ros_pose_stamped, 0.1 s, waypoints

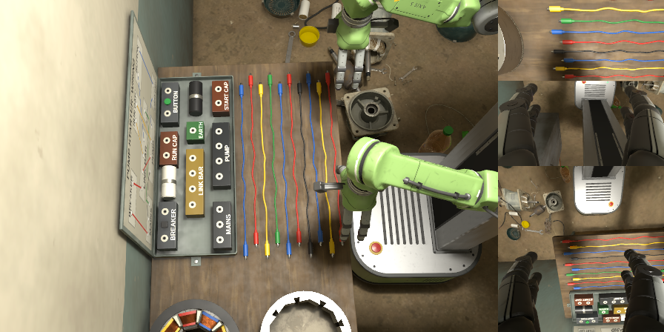R 352 -168 218, 0 0 -100, 0 100 0, 126, tips 18 -74 147, 18 74 147, -18 74 147, -18 -74 147. L 354 163 167, 0 0 -100, 0 -100 0, 126, tips 18 74 147, 18 -74 147, -18 -74 147, -18 74 147. Base. Camera 553 467 1274, 2 -33 -94, -100 0 -2
right_pose: {position: {x: 0.3521, y: -0.1679, z: 0.2178}, orientation: {x: 0.000, y: 1.000, z: 0.000, w: 0.000}}
right_gripper: {position: 0.1261}
right_thumb: {thumb_x: 0.0184, thumb_y: -0.0738, thumb_z: 0.1467}
right_index: {index_x: 0.0184, index_y: 0.0736, index_z: 0.1467}
right_middle: {middle_x: -0.0184, middle_y: 0.0736, middle_z: 0.1467}
right_ring: {ring_x: -0.0184, ring_y: -0.0736, ring_z: 0.1467}
left_pose: {position: {x: 0.3539, y: 0.1632, z: 0.1666}, orientation: {x: -1.000, y: 0.000, z: 0.002, w: 0.000}}
left_gripper: {position: 0.1261}
left_thumb: {thumb_x: 0.0184, thumb_y: 0.0740, thumb_z: 0.1466}
left_index: {index_x: 0.0184, index_y: -0.0741, index_z: 0.1465}
left_middle: {middle_x: -0.0184, middle_y: -0.0741, middle_z: 0.1465}
left_ring: {ring_x: -0.0184, ring_y: 0.0741, ring_z: 0.1465}
base: {forward: 0.0000, left: 0.0000, turn_left: 0.000}

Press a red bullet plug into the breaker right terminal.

right_pose: {position: {x: 0.3508, y: -0.1681, z: 0.2181}, orientation: {x: 0.000, y: 1.000, z: 0.000, w: 0.002}}
left_pose: {position: {x: 0.3528, y: 0.1630, z: 0.1670}, orientation: {x: -1.000, y: 0.000, z: 0.000, w: 0.000}}
base: {forward: 0.0273, left: -0.0063, turn_left: 0.016}
